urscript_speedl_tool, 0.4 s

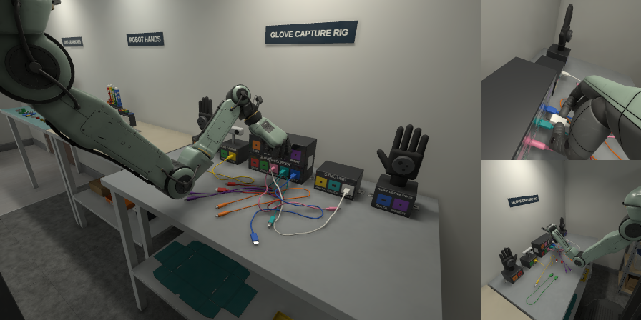R 138 355 849, 16 94 30, 77 7 -63, 4, tips 24 39 129, 24 69 131, 8 55 74, -14 53 67. Base. Camera 467, 0 40 92, 100 -1 0

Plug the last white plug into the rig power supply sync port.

speedl(in_tool([0.022, -0.004, 0.004, -0.08, 0.06, -0.14]), a=5)
rq_move(255)
set_thumb([0.000, 0.000, 0.000])
set_index([0.000, 0.000, 0.000])
set_middle([0.000, 0.000, 0.000])
set_ring([0.000, 0.000, 0.000])
set_base([0.000, 0.000, 0.000])
